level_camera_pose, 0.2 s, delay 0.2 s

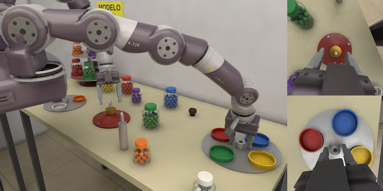R 320 466 698, 17 95 27, 84 0 -54, 46. L -150 408 942, 10 92 -39, -97 1 -22, 70. Base. Camera 493, -1 38 93, 100 2 0
R580616425517595527584500446046 L463602486510592461403501478070 B500500500

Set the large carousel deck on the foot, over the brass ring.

R580617425518595527584500446046 L464594494517593468411501455070
